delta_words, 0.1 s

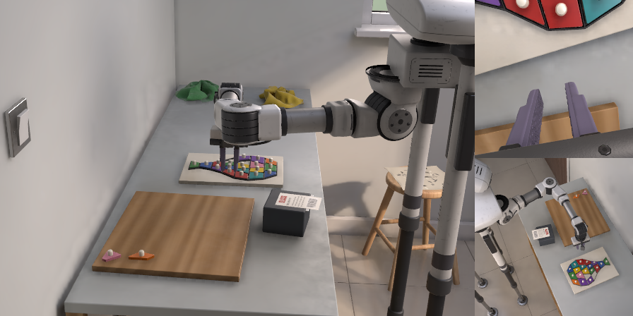R -11 772 1810, 0 100 0, 99 0 -13, 26. Base. Camera 851, 1 38 92, 100 -2 0

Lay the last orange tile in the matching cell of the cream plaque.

R left 26 up 1 near 54 ccw 2 open 2 B500500500
